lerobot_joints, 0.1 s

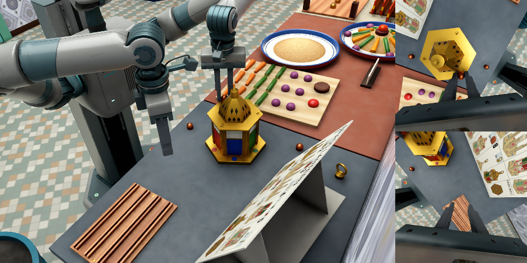R joints 138 31 -120 85 -51 93 -11, 604 -219 240, 0 0 -100, 82 -58 0, 42. L joints 122 29 -99 105 -61 90 21, 529 104 152, 0 0 -100, -80 -60 0, 22. Torso joints 486. Base. Camera 1076 -572 794, -53 52 -67, 75 66 -8
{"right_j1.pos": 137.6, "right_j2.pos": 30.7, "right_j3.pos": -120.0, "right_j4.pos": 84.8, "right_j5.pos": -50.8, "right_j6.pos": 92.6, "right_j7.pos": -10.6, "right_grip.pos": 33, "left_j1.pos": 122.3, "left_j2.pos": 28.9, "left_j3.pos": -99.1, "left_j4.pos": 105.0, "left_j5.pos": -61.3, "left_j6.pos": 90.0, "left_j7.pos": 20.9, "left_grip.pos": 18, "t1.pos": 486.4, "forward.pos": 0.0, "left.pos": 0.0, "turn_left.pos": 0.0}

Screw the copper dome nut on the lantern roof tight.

{"right_j1.pos": 137.6, "right_j2.pos": 30.8, "right_j3.pos": -120.0, "right_j4.pos": 84.8, "right_j5.pos": -50.8, "right_j6.pos": 92.6, "right_j7.pos": -10.6, "right_grip.pos": 33, "left_j1.pos": 121.5, "left_j2.pos": 28.9, "left_j3.pos": -98.3, "left_j4.pos": 104.7, "left_j5.pos": -61.3, "left_j6.pos": 90.6, "left_j7.pos": 18.5, "left_grip.pos": 13, "t1.pos": 486.5, "forward.pos": 0.0, "left.pos": 0.0, "turn_left.pos": 0.0}
